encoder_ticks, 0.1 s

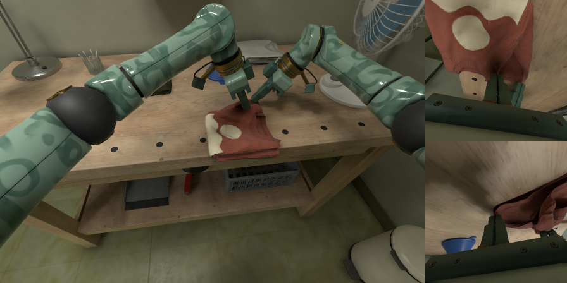R joints 88 24 -68 51 -110 92 97, 676 -138 908, 9 54 -84, -98 21 3, 2. L joints 90 -2 -65 56 110 -100 2, 598 -92 946, 2 -42 -91, 99 13 -3, 2. Torso joints 249. Base. Head 0 50. Camera 182 0 1279, 64 0 -77, 0 -100 0
3051,2317,1280,2628,798,3095,3152,2,3077,2023,1307,2684,3305,910,2071,2,249,0,0,2048,2048,2617

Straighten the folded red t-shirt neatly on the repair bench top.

3051,2330,1281,2654,797,3099,3165,0,3083,2040,1306,2723,3322,893,2104,0,249,0,0,2048,2049,2617
